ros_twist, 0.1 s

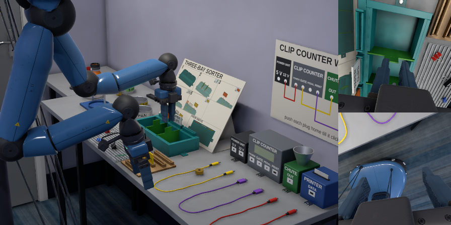R 303 -235 138, 21 0 -98, 0 -100 0, 94. L 558 236 118, 1 0 -100, -98 -19 -1, 20. Base. Camera -109 -1547 851, 33 88 -35, 94 -35 0

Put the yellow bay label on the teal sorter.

right_twist: {linear: {x: 0.000, y: 0.000, z: 0.000}, angular: {x: 0.00, y: 0.00, z: 0.00}}
right_gripper: {position: 0.094}
left_twist: {linear: {x: -0.188, y: -0.206, z: -0.039}, angular: {x: 0.00, y: 0.00, z: 0.00}}
left_gripper: {position: 0.020}
cmd_vel: {linear: {x: 0.000, y: 0.000}, angular: {z: 0.00}}
